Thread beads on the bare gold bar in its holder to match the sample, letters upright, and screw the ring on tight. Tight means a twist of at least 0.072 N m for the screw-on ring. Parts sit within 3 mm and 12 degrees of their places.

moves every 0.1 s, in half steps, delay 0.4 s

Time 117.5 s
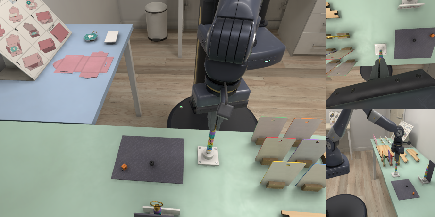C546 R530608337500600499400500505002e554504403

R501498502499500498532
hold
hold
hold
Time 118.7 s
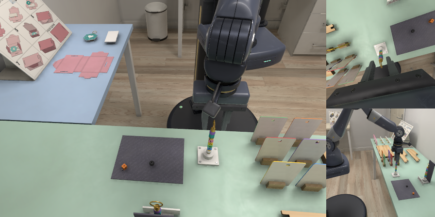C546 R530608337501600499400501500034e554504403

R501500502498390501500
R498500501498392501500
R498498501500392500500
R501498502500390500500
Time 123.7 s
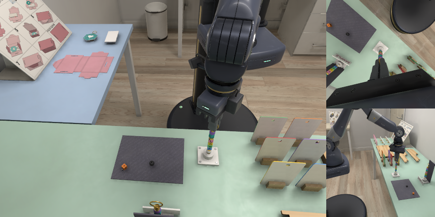C546 R530608337500600499578500562002e554504403

R501498502501602498500
R501498502501602498500
R501498502502602499500
R501498502500602500500
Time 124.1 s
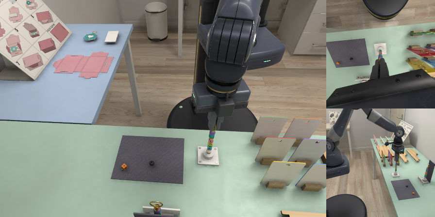C546 R530608337500600499600500500002e554504403

R501498502500604500500
R501498502500604500500
R501498502499604498500
R501498502499604498500
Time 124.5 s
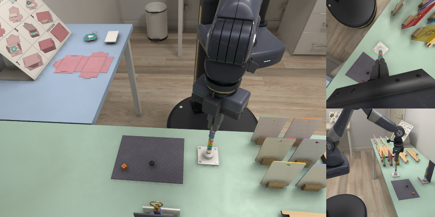C546 R530608337500600499565499424002e554504403

R501498502502604499500
R501498502502596499508
R500498500500560500500
R500498500500524500508
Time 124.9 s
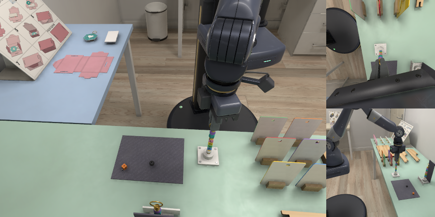C546 R530608337501600498493499400003e554504403

hold
R501498502
hold
hold
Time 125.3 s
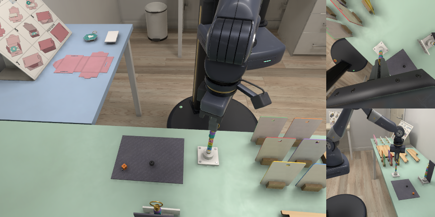C546 R530608337501600499449500414004e554504403

R501498502500500500530
hold
hold
hold
hold
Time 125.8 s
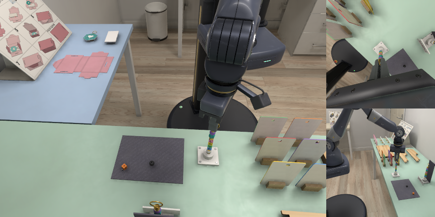C546 R530608337501600499449499414008e554504403

hold
R499494502
R499484502
R500468500
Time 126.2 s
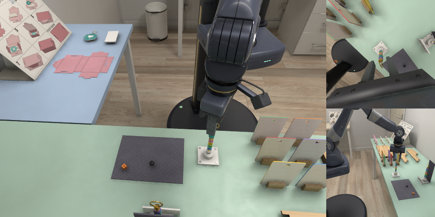C546 R530608337501600499449500414034e554504403

R500448500
R503436510500500500505
R510434526
R514440540500500500512
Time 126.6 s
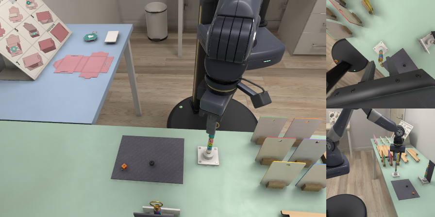C546 R530606337501600499449499414034e555503404

R517450549
R515464544
R512478532
R507488517
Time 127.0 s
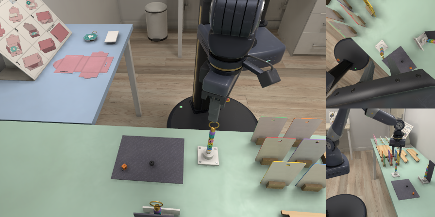C546 R531593340500600499449499414043e558496413

R502494508
R501498502500500500505
hold
hold
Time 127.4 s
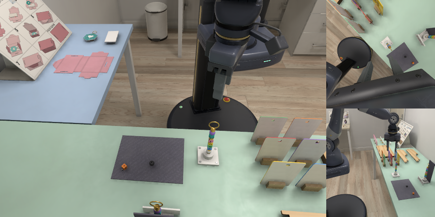C546 R534586348500600499449499414048e560492420

R500500500500500500497
hold
hold
hold
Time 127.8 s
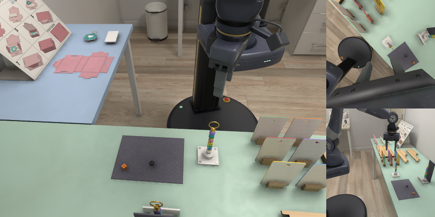C546 R534586348500600499449499414053e561492420

hold
hold
hold
hold
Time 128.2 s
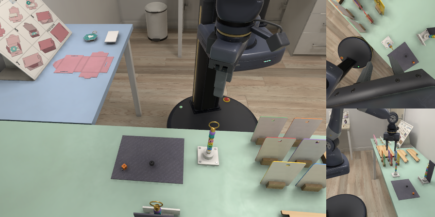C546 R534586348500600499449499414050e561492420

hold
hold
hold
hold
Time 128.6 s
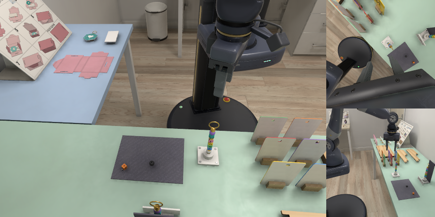C546 R534586348500600499449499414050e561492420

hold
hold
hold
hold
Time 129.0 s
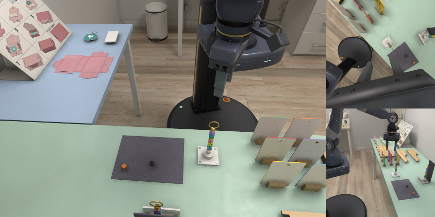C546 R534586348500600499449499414050e561492420

done
